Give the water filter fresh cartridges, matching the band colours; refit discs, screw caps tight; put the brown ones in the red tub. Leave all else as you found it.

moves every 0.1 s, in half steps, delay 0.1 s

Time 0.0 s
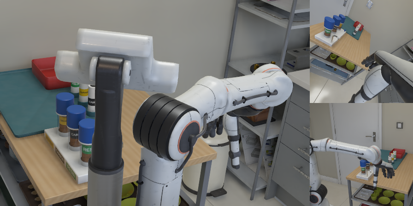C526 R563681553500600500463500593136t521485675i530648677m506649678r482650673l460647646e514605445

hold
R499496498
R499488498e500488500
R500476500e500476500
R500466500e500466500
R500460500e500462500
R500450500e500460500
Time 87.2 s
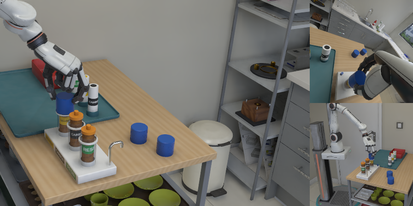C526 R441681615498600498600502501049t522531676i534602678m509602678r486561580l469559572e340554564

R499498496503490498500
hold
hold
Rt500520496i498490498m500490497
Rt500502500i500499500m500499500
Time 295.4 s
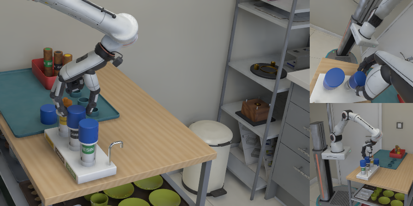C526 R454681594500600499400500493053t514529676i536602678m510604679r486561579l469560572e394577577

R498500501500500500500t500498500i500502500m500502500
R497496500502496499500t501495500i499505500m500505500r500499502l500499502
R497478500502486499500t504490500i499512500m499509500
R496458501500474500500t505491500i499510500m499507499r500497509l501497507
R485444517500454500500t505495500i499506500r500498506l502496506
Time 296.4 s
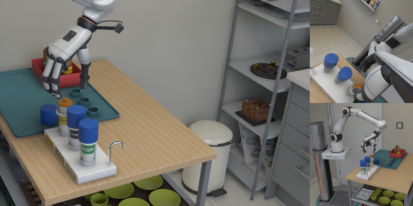C526 R445669608501600501433501426075t521519676i534615678m509614678r486558590l469556583e381570585

R454502567497414500500r500500503
R454502567498414501500r500500503
R455504566500414500500
R454508565500414500500
R457516562500416500500
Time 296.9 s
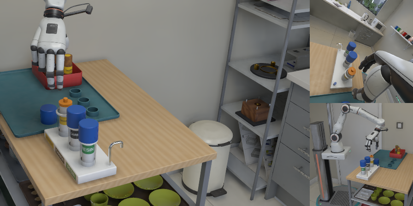C526 R433671627500600499512499401075t521519676i534615678m509614678r486558594l470556584e363563590

R462530555502416499500
R470550542503414500500
R481564528502414499500
R486572521502414499500
R488572520503414500500
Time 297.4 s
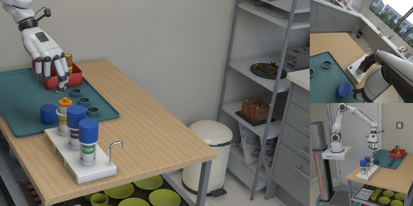C526 R425684640500600498582499443075t521519676i534615678m509614678r486558594l470556584e351559585

R488568517504414499500
R490564513504416499500
R492550509503428500500
R492536506504446499500
R496518501504472499500
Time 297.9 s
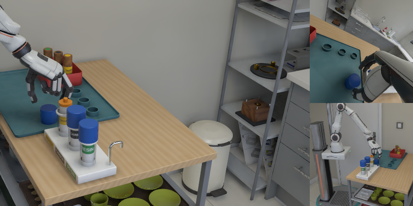C526 R422701645500600499599501516075t521519676i534615678m509614678r486558594l470556584e350557581

R499504496503494500500
R503496498502500499500
hold
hold
hold
hold
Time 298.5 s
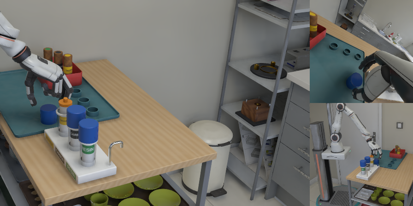C526 R422702645500600500597500524075t521519676i534615678m509614678r486558594l470556584e351557580

R502500496
hold
R503500498
R502498499
hold
hold
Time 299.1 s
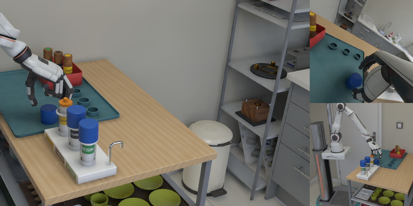C526 R422703645500600500597500523075t521519676i534615678m509614678r486558594l470556584e351557580

R499514498t500501500
R500530500t500509500i499495500m500496500r500500499l500500499
R500534500t500502500i500498500m500498500r500499500l500500501
R500526500t500507500i500496500m500497500l500500499
R499514498t500498500i500499500m500499500l500500501
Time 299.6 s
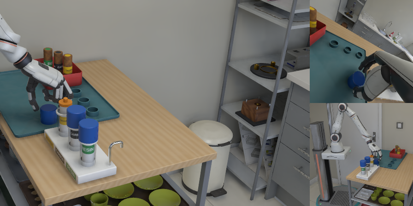C526 R422709645500600500597500523067t521523676i534612678m509612678r486557593l470555584e354559584

hold
hold
Rt500499500
Rt500502500i500497500m500498500
Rt500508500i500491500m500492500
Rt500512500i500488500m500488500
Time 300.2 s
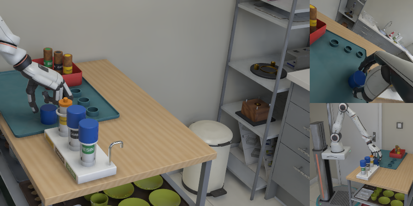C526 R422710645500600500597500523065t521523676i533609678m509609678r486557594l470556585e355560586

Rt500511500i500494500m500490500
R500498497500498500500t500498500i500500499m500495500
Rt501511498i499493498m500496498r500501498l501500498
R499496498500498500500t502525494i499486497m500490496r500500496l501500496
R499478498502494499500t503538490i498482496m499485494r500500496
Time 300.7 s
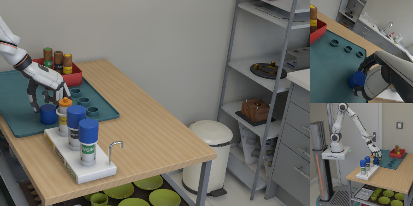C526 R422710645500600500597500524052t521528677i534602678m509601678r486557593l470556584e355560586

R502456496502488499500t503536490i498482496r500500496l501501496
R507442489500478500500t503536490i498481496m499484495r499500496l501501496
R509440483498470501500r499500496
R509448480498470501500r500501496l500501497
R509460483500476500500r500501496l500501497
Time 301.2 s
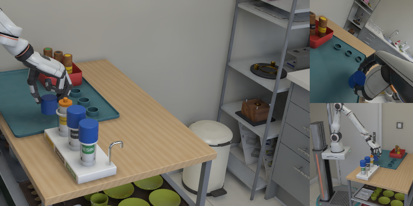C526 R423697642500600500591500542049t521531676i534601678m508601677r486557586l470557578e349556575

R508468488500484500500
R508472488501490502500t503535491m500484495r500501497l500501497
R507472487
R508472484498498501500t503534491r499502498l500501498
R506470485498496501500
